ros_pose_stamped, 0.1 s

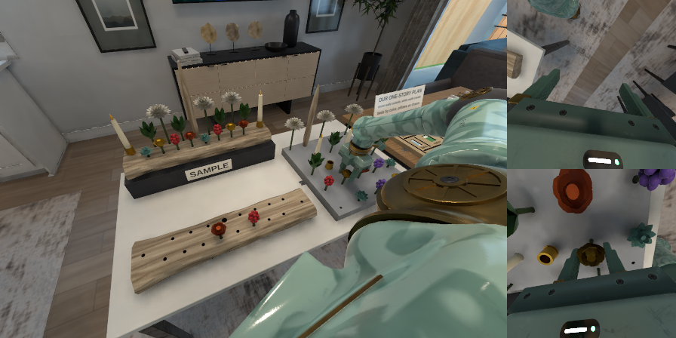R 246 -689 53, 0 0 -100, -94 35 0, 43. L 326 423 309, 0 0 -100, 0 100 0, 110. Base. Head -43 44. Camera 105 -56 608, 52 -49 -70, -68 -73 0
right_pose: {position: {x: 0.2460, y: -0.6894, z: 0.0533}, orientation: {x: -0.570, y: 0.821, z: -0.001, w: 0.000}}
right_gripper: {position: 0.0427}
left_pose: {position: {x: 0.3262, y: 0.4234, z: 0.3091}, orientation: {x: 0.000, y: -1.000, z: 0.001, w: 0.001}}
left_gripper: {position: 0.1100}
base: {forward: 0.0000, left: 0.0000, turn_left: 0.000}
head: {pan: -0.753, tilt: 0.773}

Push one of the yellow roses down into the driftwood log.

right_pose: {position: {x: 0.2463, y: -0.6892, z: 0.0762}, orientation: {x: -0.570, y: 0.822, z: -0.002, w: 0.001}}
right_gripper: {position: 0.0388}
left_pose: {position: {x: 0.3261, y: 0.4238, z: 0.3090}, orientation: {x: 0.000, y: -1.000, z: 0.001, w: 0.001}}
head: {pan: -0.752, tilt: 0.773}
